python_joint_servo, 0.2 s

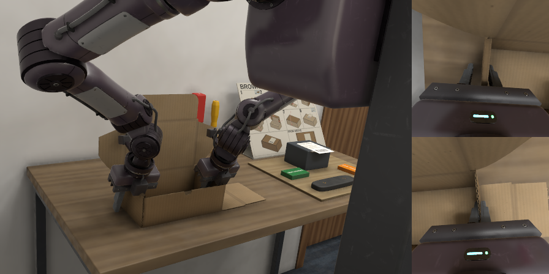R joints 58 31 -107 87 -28 -47 128, 490 -104 25, 49 -1 -87, -2 -100 0, 2. L joints 53 32 -94 82 -41 -43 121, 498 135 20, 37 5 -93, -2 -100 -6, 33. Torso joints 852. Base. Camera -373 542 487, 78 -57 -27, -57 -82 10
right.servo_j([1.013, 0.536, -1.868, 1.518, -0.497, -0.814, 2.233])
right.gripper.move(0.002)
left.servo_j([0.925, 0.560, -1.644, 1.427, -0.721, -0.744, 2.108])
left.gripper.move(0.033)
torso.move(0.852)
base.move(0.000, 0.000, 0.000)

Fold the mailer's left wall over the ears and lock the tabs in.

right.servo_j([1.009, 0.532, -1.878, 1.517, -0.481, -0.826, 2.231])
right.gripper.move(0.000)
left.servo_j([0.917, 0.575, -1.647, 1.452, -0.664, -0.740, 2.100])
torso.move(0.850)
base.move(0.000, 0.000, -0.001)
